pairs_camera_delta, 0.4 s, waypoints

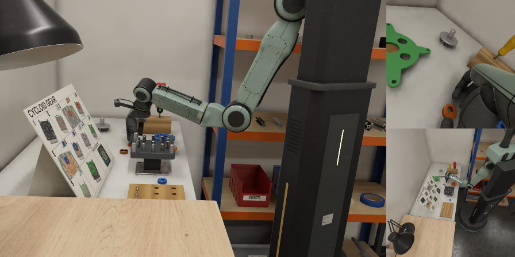R -249 59 1559, -12 98 18, -26 -20 94, 25, tips 22 25 129, 22 87 130, 8 53 89, -13 48 79. Base. Camera 487, 7 -96 -26

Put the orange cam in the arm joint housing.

position x=+0 y=+4 z=+1 rotation rx=+2.7 ry=+13.8 rz=+0.7 grip=-1 thumb thumb_x=+0 thumb_y=+0 thumb_z=+0 index index_x=+0 index_y=+1 index_z=+0 middle middle_x=+0 middle_y=+0 middle_z=-1 ring ring_x=+0 ring_y=+0 ring_z=+0 | base forward=+0 left=+0 turn_left=+0.0
